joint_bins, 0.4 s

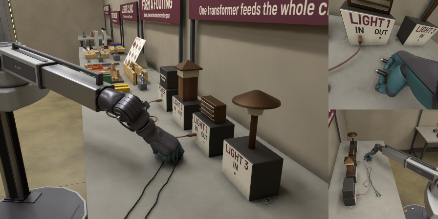R joints 33 83 286 30 -60 -21, 798 -349 849, -1 37 -93, 97 -23 -10, 7, tips 17 29 104, 18 67 105, 6 36 86, -8 31 78, -18 32 70. Torso joints 639. Base. Camera 876 -1189 1309, -10 94 -33, 100 10 -2

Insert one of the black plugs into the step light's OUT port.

128 127 128 128 129 127 13 128 131 128 128 126 128 128 128 128 128 128 128 128 128 128 128 128 128 128
